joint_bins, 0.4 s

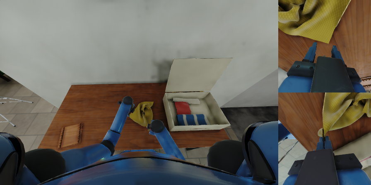R joints -29 -23 130 -6 -96 -47, 308 -113 112, 21 0 -98, 94 -26 20, 7. L joints -22 8 94 -1 -99 -104, 469 65 73, 5 0 -100, -81 59 -4, 52. Torso joints 756. Base. Camera 104 -3 873, 60 -2 -80, -4 -100 0

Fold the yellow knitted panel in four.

128 128 128 128 128 128 21 124 133 105 131 138 119 141 128 128 128 128
